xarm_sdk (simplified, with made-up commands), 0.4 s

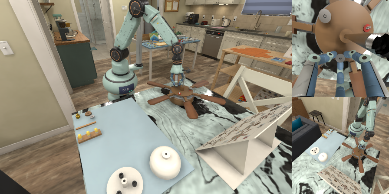R 420 256 101, 16 0 -99, -30 -95 -5, 20, tips 0 -19 146, 16 9 146, -16 9 146. Base. Camera 1032 -368 574, -71 42 -57, 51 86 0
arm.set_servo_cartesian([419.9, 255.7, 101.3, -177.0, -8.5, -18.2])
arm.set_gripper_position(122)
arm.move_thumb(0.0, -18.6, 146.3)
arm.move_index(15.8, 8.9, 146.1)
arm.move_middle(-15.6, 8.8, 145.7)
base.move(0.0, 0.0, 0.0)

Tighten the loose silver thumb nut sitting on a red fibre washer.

arm.set_servo_cartesian([419.8, 255.4, 101.2, -174.7, -7.5, -34.6])
arm.set_gripper_position(36)
arm.move_thumb(0.0, -9.7, 142.1)
arm.move_index(5.9, 5.1, 141.0)
arm.move_middle(-6.6, 1.9, 141.0)
